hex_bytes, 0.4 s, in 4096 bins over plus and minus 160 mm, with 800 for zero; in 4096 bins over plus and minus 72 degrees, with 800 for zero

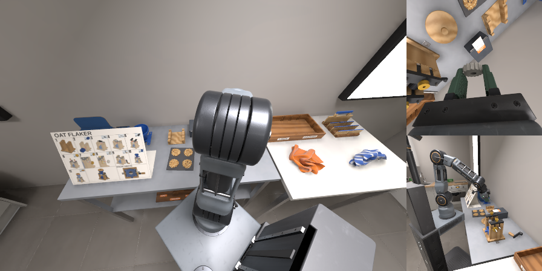R 53 483 498, -34 84 42, -86 -46 23, 33. Base. Head -44 49. Camera 742, 0 76 65, 100 0 0

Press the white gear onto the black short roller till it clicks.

4E348472A6648738A1FFF800800800800800
